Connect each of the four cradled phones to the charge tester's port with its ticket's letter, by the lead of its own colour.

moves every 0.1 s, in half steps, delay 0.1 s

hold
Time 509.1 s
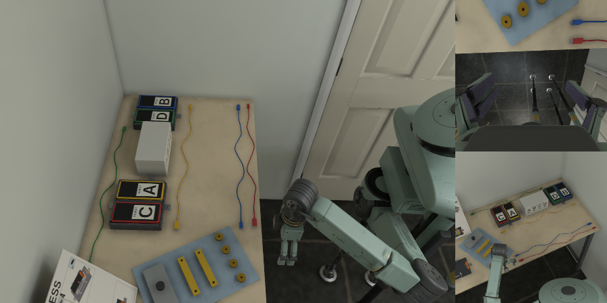C549 R554748377500600500504500600120e628717336

Re494510497
Re485524492
hold
Re491512495
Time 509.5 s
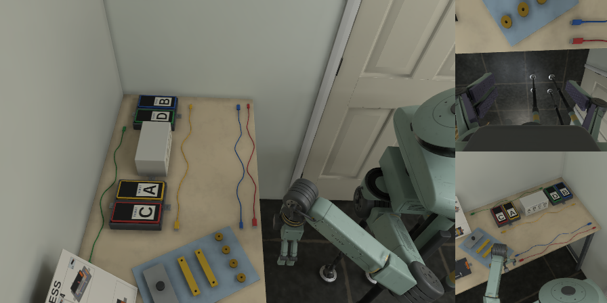C549 R554748377500600500504500600120e627720336

hold
hold
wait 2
B501499500
B503495501
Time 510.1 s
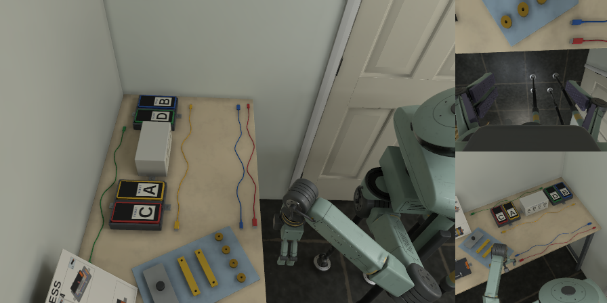C549 R554748377500600500504500600120e626721335

B506489501
B510482502
B514476502
B518471503
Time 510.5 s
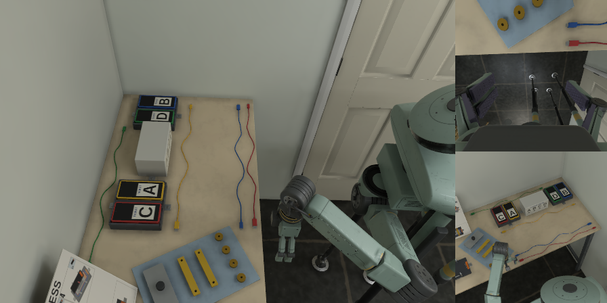C549 R552748381500600500504500600120e624721339

B521466504
B523462505
B524460504
B524459504
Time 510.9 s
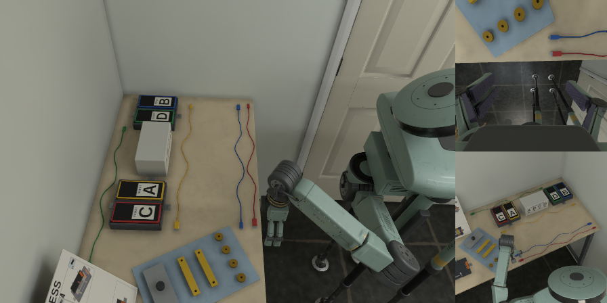C549 R544748394500600500503500600120e617721352

B525458505
B524460505
B524460504
B522464503
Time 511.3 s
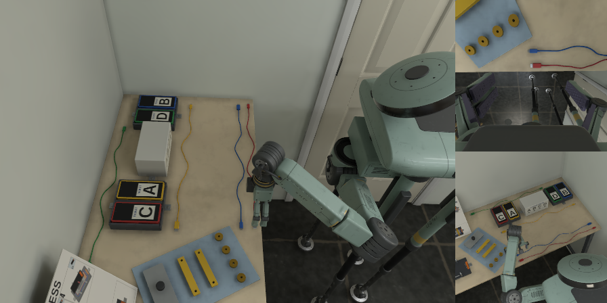C549 R535748410500600500501500600120e608721369

B520468503
B517472504
B513477503
B509484502
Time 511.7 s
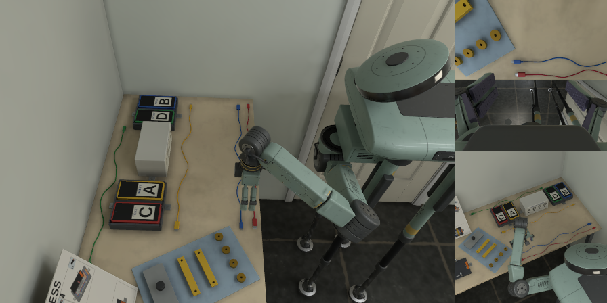C549 R527748423500600500500500600120e600721383

B506490501
hold
hold
hold
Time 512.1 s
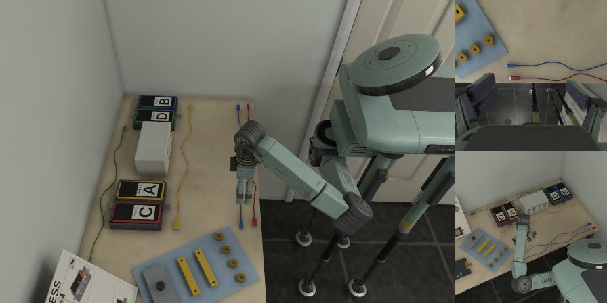C549 R524748427500600500500500600120e598721388

hold
hold
hold
R500500502
R497500505502496502500
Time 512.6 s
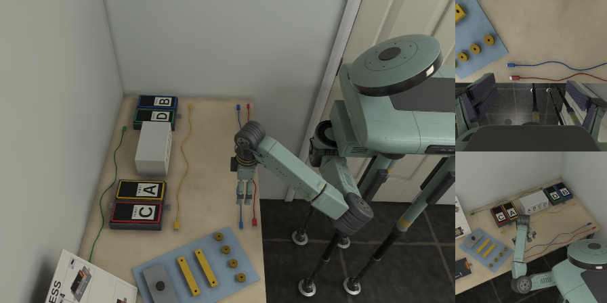C549 R524748427500600500500500600120e598721387

R493502509506494503500
R492502513510492503500e504500499
R488502518513488504500e508496501
R487500522515484506500e508498501
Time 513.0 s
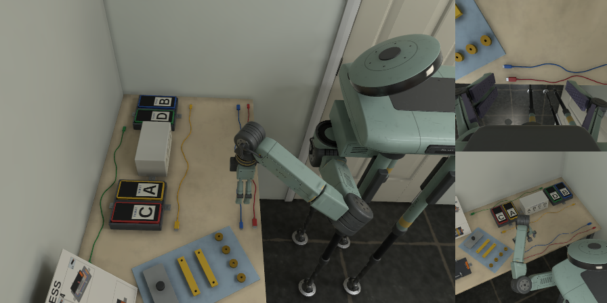C549 R523749429499600504496496600120e598722387

R483500527519482505500e508502499
R480498531523480507500e510502499
R478494533527476506500e512502498
R475490538531472506500e512502498
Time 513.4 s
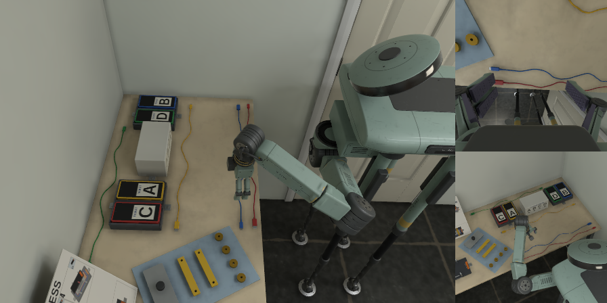C549 R520749434493598517484483597120e600721387

R469486541535468505500e512502498
R467480539537466505500e514502498
R463474539541460504500e518502500
R459466538547458504500e518502500
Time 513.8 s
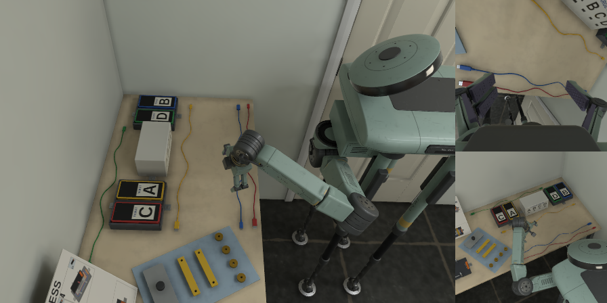C549 R514746442484591537464460584120e602721387

R454458535551456501500e518506498
R451450529554452499500e518506498
R446440522560448496500e520504499
R443432510564446493500e522504499
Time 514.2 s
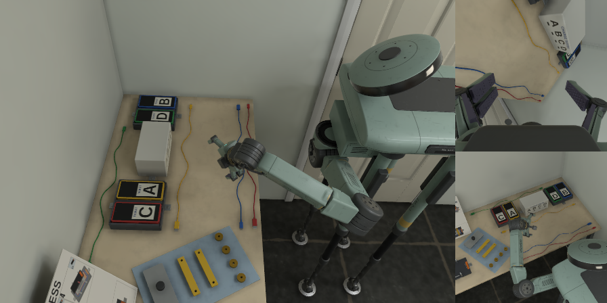C549 R504737450467574559442435549120e606721387

R441426498568446493500e522500501
R454428502571454488500e524502501
R482442519567472487500e524508499
R502452530565484485500e526510498
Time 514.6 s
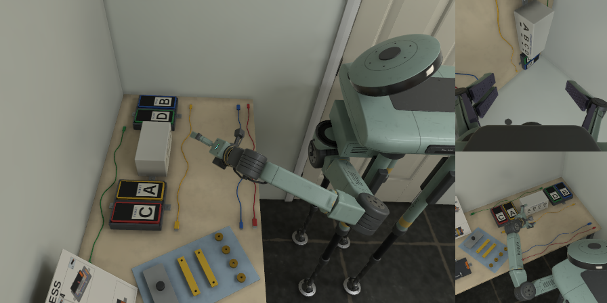C549 R493723451447545572429430491120e610721387

R504456526566486481500e526506500
R498458512567482477500e526506500
R492462499567480475500e526506500
R488466487569478472500e529504502
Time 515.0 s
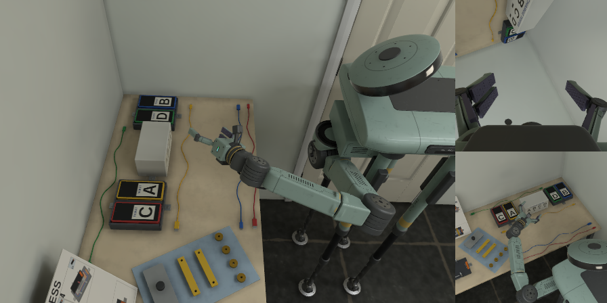C549 R493713456441516579424455453120e615722388

R483476478568476468500e527504502
R480490469568472464500e527504504
R476506459567470460500e529504504
R477526453565468457500e527500506
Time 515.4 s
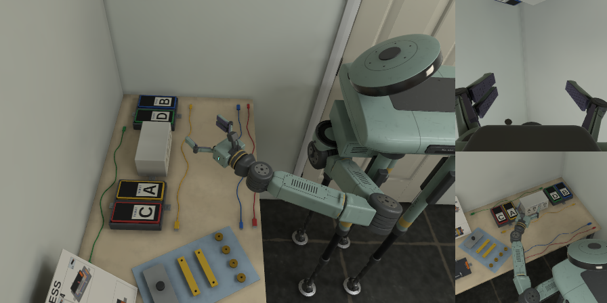C549 R489708452428494569431504428120e621722389

R481546450564468451500e527502506
R487568449565468447500e527502506
R487580447567466442500
R474568441572462438500
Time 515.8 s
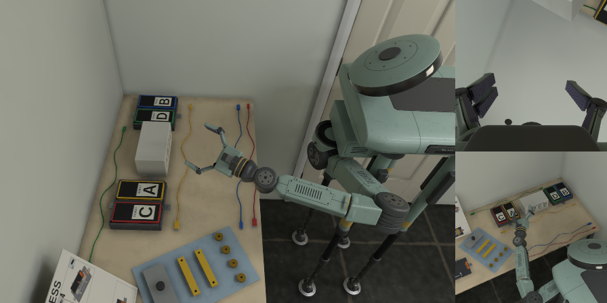C549 R485717441412494546459559430120e627722390

R463550434578456437500e480486501
R464546432582448436500e470480500
R478548440583444440500e467486498
R491544449581444446500e465492497
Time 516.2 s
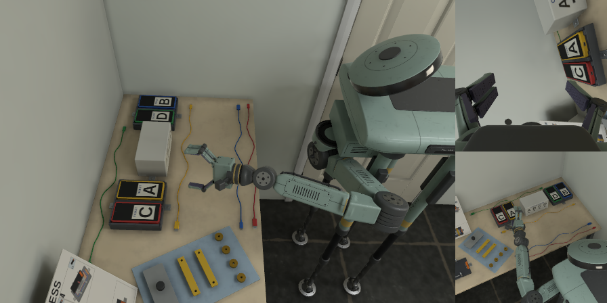C549 R479730428404519520513595472120e624721390

R500538458576442453500e465490497
R507532465571442458500e464488499
R517530473567440460500e464490499
R519528477564438465500e462492499
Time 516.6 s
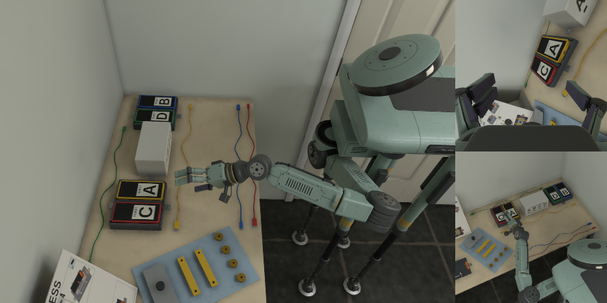C549 R478738419412547500543581539120e617719389

R509522479563436471500e455494498
R499518480561438477500e451500497
R498516482556440480500e451502497
R500516488552440481500e453500498
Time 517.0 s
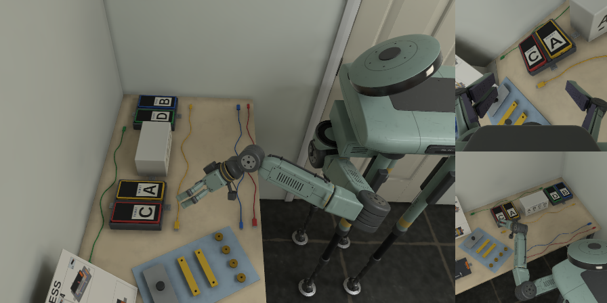C549 R481743414427567491528542586120e609719388

R503516492550440481500e454500500
R505516495548438481500e456502502
R508516497544440482500e456500504
R508512501540440480500e456502504
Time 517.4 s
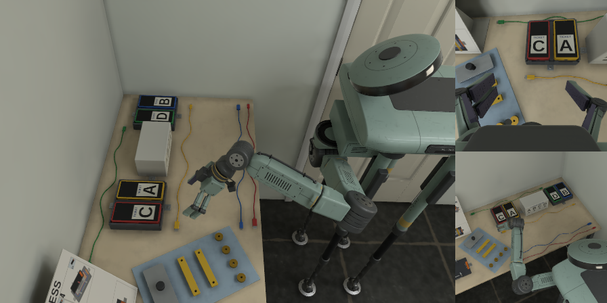C549 R481747412441580490490505599120e599720388

R511510505534444481500e458502504
R511510507532444481500e460504503
R513508506528446482500e462502505
R513506508526448480500e465502507
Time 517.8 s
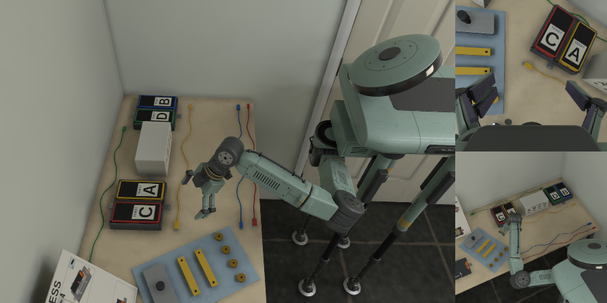C549 R483749413457590491449484585120e591720389

R513506508522450481500e465502507
R514504510520454481500e469502506
R514502510516458484500e471502506
R514500510514460484500e475504506
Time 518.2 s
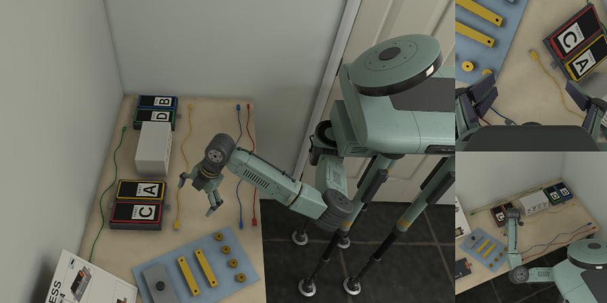C549 R486750415473596494420481557120e584721390

R513500508512462484500e473502508
R511500509510466484500e475502508
R511498509506468485500e477500507
R509498509504472487500e479500507
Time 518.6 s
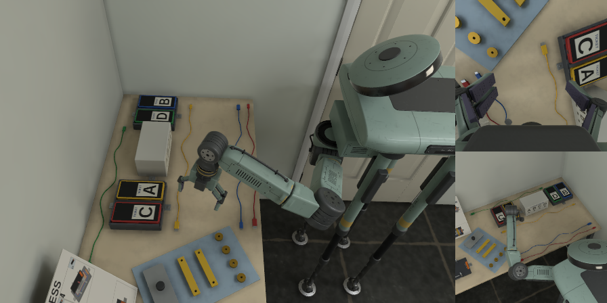C549 R489750417485599497406487531120e578721391

R509498507505474489500e482504504
R509498507505478489500e484504504
R509498505503480490500e487498506
R507498505503484492500e490502503
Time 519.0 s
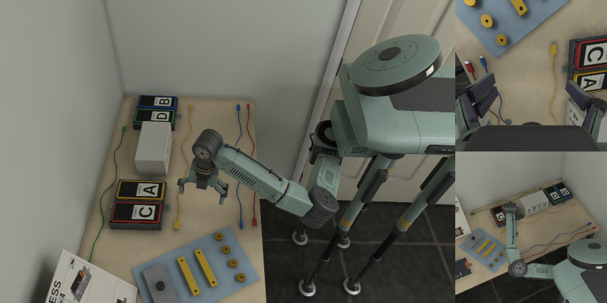C549 R491750418494600499401494512120e574722392

R505498503501488494500
R505498503501492496500
R502500502502494498500
R502500500500496498500
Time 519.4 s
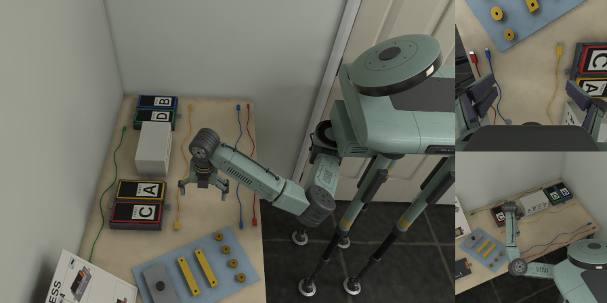C549 R492749419499600500400499502120e573722393

R500500500
hold
hold
R487508494500500500460e497494505
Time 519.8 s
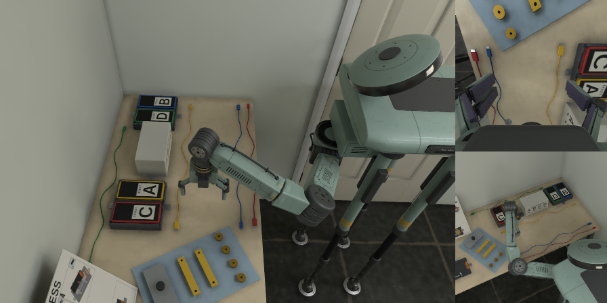C549 R492749419500600500400500500120e572721393

R474514489500500500460e495486509
R466518487500500500460e485490510
R464518487500500500460e479502509
R464520487500498500460e477512507
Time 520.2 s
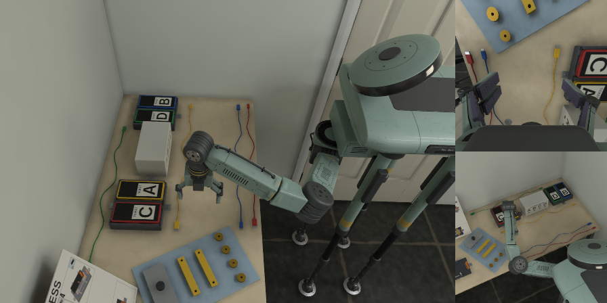C549 R488752417500600500400500500106e570719395

R464522487500498502460e475510508
R462522487500498502460
R464522487500498502460
R466524487500498500460
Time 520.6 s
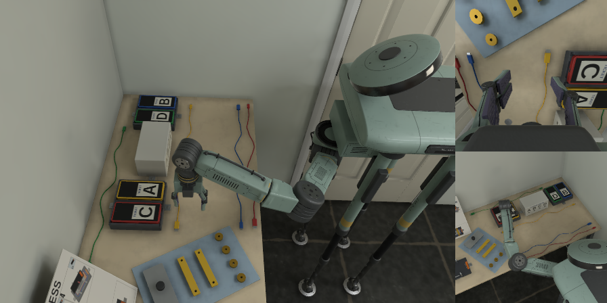C549 R480756414500600500400500499070e565722397

R468524486500498500467
R468528486
R470530490
R477530491498498502500
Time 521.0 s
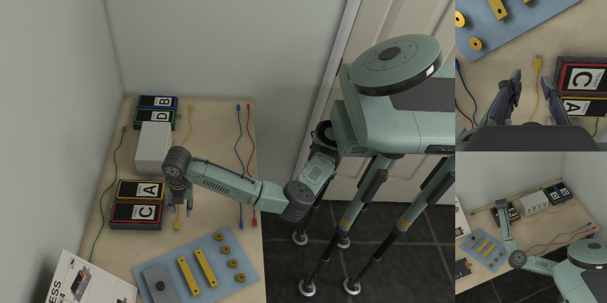C549 R473762412500600501400501498033e559725399

R485526494
R494516497
R498506500500500500500
hold
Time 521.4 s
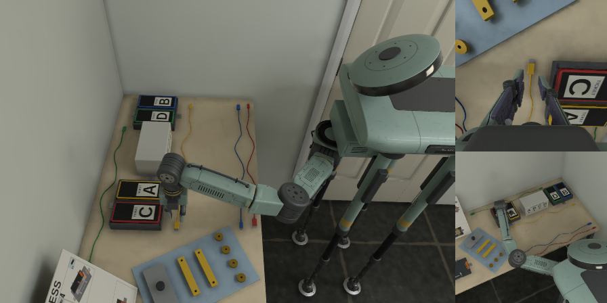C549 R470767410500600500400500497028e557728399

hold
R500518502500504500500e506502497
R503540504500508500500
R502552502500508500500
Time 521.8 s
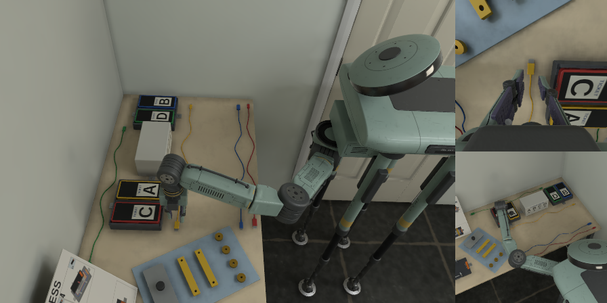C549 R470769411500600500400500499028e557728399

R502550502
R500538502500502500500
R500524502
hold
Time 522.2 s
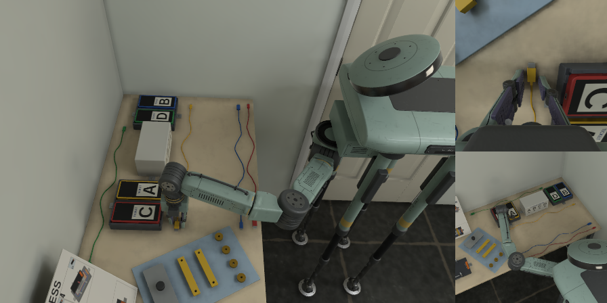C549 R470779411500600500400500502028e558733397

R500506500
R500506500500500500473
hold
hold
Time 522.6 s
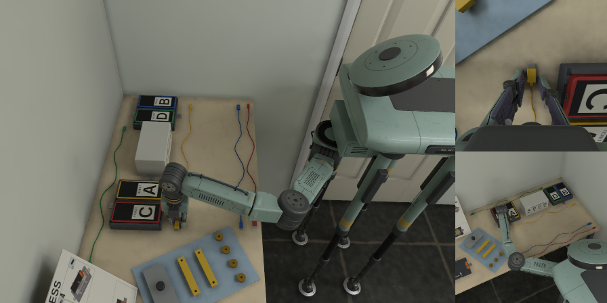C549 R470779411500600500400500502025e558734397

hold
hold
hold
hold
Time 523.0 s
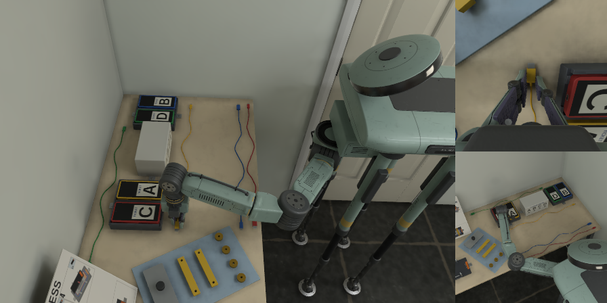C549 R470779411500600500400500502015e558734397

hold
R498488500
R498468500
R500448500e495468511
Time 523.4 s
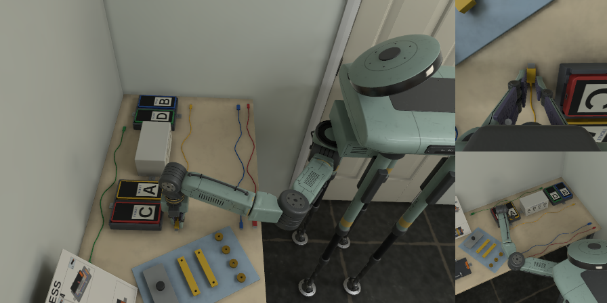C549 R470777411500600500400500502015e558733397

R502442502500504500500
R504444512500512500500
R507450521500520500500
R511458533500528500500
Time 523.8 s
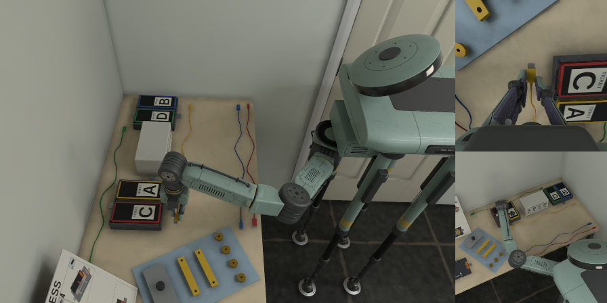C549 R470766412500600500400500507015e557728399

R516472544500536498500
R517486550500540498500e504492501
R517494552500540500500e504494499
R518496554502540500500e502498500
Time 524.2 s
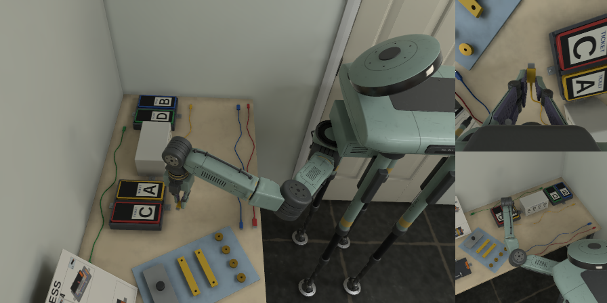C549 R474761422500600499406500533015e557725400

R514498557502540500500
R510498555500540500500
R508498557500540500500
R506498556500540498500
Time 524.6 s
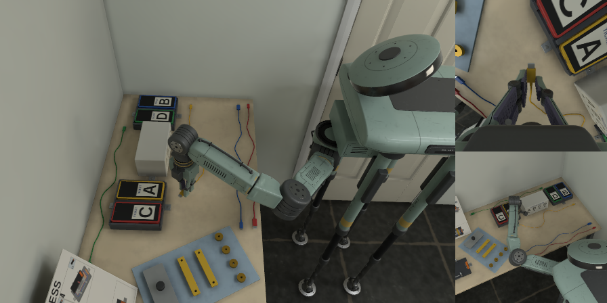C549 R476760434499600499419500559015e557725400

R502500558500540498500
R500500557500538500500e480500515
R498500557502540500500e478498517
R496500557502540500500
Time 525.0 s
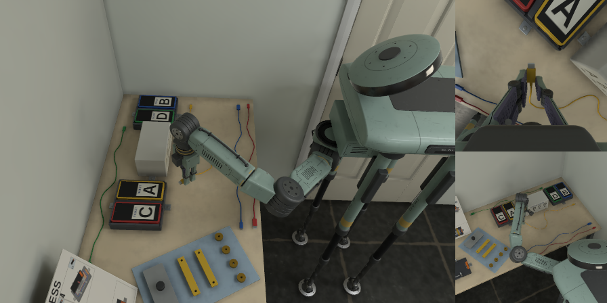C549 R477760446500600499440500580015e552726403

R494500557502540500500
R494502557500540500500
R493504555500540500500e477488525
R489512554500540500500e483478527
